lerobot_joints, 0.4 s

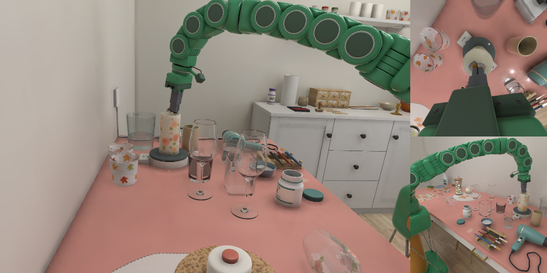R joints 33 22 2 5 -2 28 -1, 746 -499 213, 13 -10 -99, -58 -81 0, 2. Camera 786 524 413, -15 -95 -28, -99 13 7
{"j1.pos": 32.6, "j2.pos": 21.7, "j3.pos": 2.0, "j4.pos": 5.2, "j5.pos": -1.8, "j6.pos": 28.1, "j7.pos": -0.8, "grip.pos": 2}

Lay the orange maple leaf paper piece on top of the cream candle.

{"j1.pos": 32.6, "j2.pos": 21.7, "j3.pos": 2.0, "j4.pos": 5.2, "j5.pos": -1.8, "j6.pos": 28.2, "j7.pos": -0.8, "grip.pos": 31}
